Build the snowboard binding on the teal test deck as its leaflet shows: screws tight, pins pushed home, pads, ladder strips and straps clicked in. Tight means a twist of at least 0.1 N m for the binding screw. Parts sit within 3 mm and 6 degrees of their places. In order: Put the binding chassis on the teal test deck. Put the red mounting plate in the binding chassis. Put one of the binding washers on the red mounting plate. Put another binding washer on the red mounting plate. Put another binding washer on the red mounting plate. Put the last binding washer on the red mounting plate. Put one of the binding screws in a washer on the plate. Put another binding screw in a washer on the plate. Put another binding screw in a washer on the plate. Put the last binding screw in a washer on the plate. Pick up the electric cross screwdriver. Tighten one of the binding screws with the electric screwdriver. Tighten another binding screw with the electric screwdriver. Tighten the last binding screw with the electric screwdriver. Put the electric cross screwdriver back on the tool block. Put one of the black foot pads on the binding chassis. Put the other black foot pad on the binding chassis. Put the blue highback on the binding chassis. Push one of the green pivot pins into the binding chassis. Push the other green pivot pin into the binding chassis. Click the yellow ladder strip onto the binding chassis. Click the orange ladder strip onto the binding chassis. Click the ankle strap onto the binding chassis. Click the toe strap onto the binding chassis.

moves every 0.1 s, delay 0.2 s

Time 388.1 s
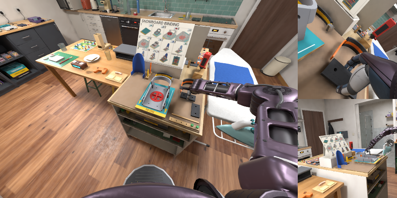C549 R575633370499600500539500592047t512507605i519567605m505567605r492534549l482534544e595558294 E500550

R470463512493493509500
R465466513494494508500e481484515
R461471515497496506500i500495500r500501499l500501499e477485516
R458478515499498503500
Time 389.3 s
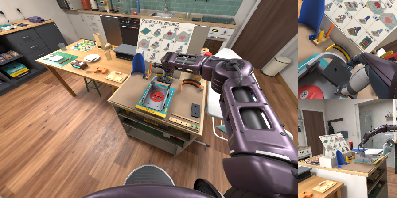C549 R531610387496600496535505594047t512507605i520567605m505567605r491535547l482535542e562548311 E500550

R499514499
hold
R499500499
hold
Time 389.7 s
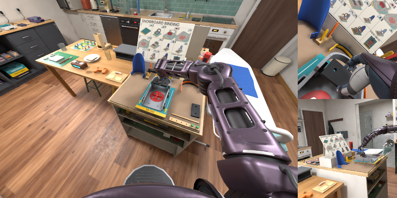C549 R527617388500600499538501593047t512507605i520567605m505567605r491535547l482535542e556552313 E500550

hold
R499501499
R499504499501501500500
R498510499
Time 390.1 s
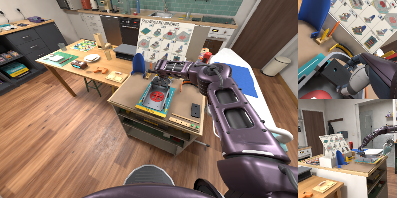C549 R527618388499600500538501593047t512507605i520567605m505567605r491535547l482535542e556552313 E500550

R498515498
R499517499
R500516499
R499513499
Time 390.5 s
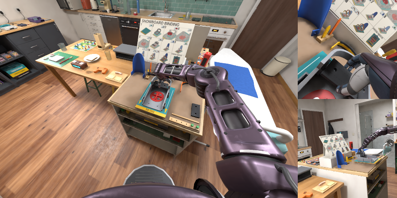C549 R527623388499600500538500592047t512507605i520567605m505567605r491535547l482535542e555555313 E500550

R499508499
R499506499
R499505499
R499505499
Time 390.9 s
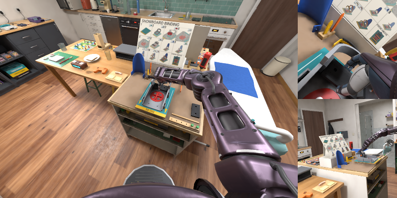C549 R527628388499600500538500592047t512507605i520567605m505567605r491535547l482535542e553559313 E500550

R499505499
R499504499
Rt502507500i500496499m500496499r500501501l500500501
hold
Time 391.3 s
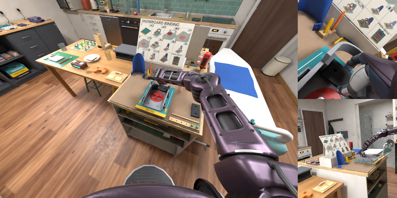C549 R527630388499600500538500592047t512507604i520567606m505567605r491535547l482535542e553561313 E500550

Rr500500502l501499502
Rt502508500
Rt502510500i500495500m499495499r500499502l501499502
Rt502511500i499494500m499494499r500499502
Rt502512500i499493500
Rt502514499m500493499
R499502499
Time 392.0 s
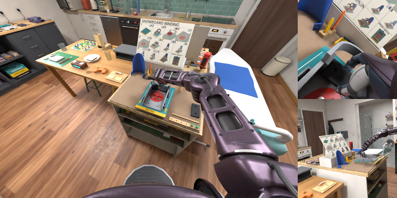C549 R527630388499600500538500592047t512507605i520567606m505567605r492535550l482534545e553561313 E500550

R499503499t502516499i500491499m500492499
R499505499
R499507499
R499509499t502518498m500491498
R499512499
R499514499t502521497i499490498m500490497r500500499
R499515499
